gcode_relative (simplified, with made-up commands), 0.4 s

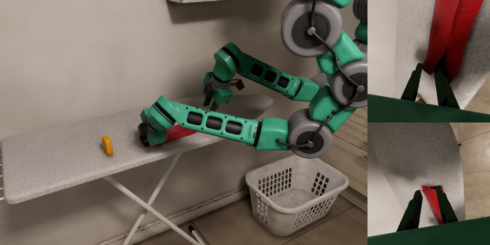R 368 129 960, 42 -12 -90, -87 24 -43, 32. L 452 362 905, 69 -19 -69, -67 18 -72, 30. Base. Camera -310 908 1453, 64 -61 -47, -69 -72 0

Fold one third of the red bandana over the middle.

T2 G91 G1 X10.4 Y-3.1 Z-1.5
